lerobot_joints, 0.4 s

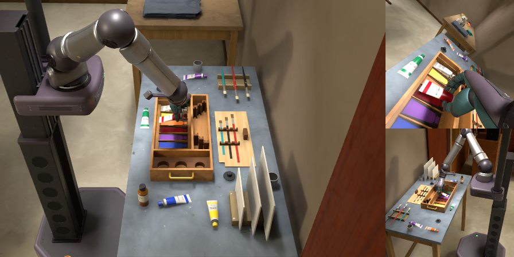R joints 43 55 37 113 18 27 -123, 430 41 88, 6 2 -100, 4 100 2, 22, tips 15 26 124, 23 63 126, 6 63 125, -10 43 56, -22 41 51. Torso joints 820. Base. Camera 446 -1165 1108, 3 74 -67, 100 -2 2
{"j1.pos": 42.6, "j2.pos": 55.4, "j3.pos": 36.5, "j4.pos": 113.1, "j5.pos": 18.4, "j6.pos": 26.9, "j7.pos": -123.5, "grip.pos": 23, "thumb_x.pos": 14.7, "thumb_y.pos": 26.3, "thumb_z.pos": 124.4, "index_x.pos": 23.3, "index_y.pos": 63.5, "index_z.pos": 126.2, "middle_x.pos": 5.6, "middle_y.pos": 63.3, "middle_z.pos": 125.4, "ring_x.pos": -10.1, "ring_y.pos": 43.2, "ring_z.pos": 55.6, "little_x.pos": -22.0, "little_y.pos": 41.4, "little_z.pos": 50.8, "t1.pos": 819.9, "forward.pos": 0.0, "left.pos": 0.0, "turn_left.pos": 0.0}

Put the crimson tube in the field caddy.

{"j1.pos": 39.6, "j2.pos": 63.1, "j3.pos": 33.4, "j4.pos": 109.8, "j5.pos": 16.0, "j6.pos": 22.7, "j7.pos": -124.2, "grip.pos": 8, "thumb_x.pos": 17.4, "thumb_y.pos": 45.6, "thumb_z.pos": 119.2, "index_x.pos": 22.0, "index_y.pos": 51.8, "index_z.pos": 122.9, "middle_x.pos": 5.8, "middle_y.pos": 56.2, "middle_z.pos": 122.5, "ring_x.pos": -10.3, "ring_y.pos": 43.5, "ring_z.pos": 55.4, "little_x.pos": -21.2, "little_y.pos": 40.5, "little_z.pos": 51.5, "t1.pos": 820.0, "forward.pos": -0.1, "left.pos": 0.1, "turn_left.pos": 0.0}
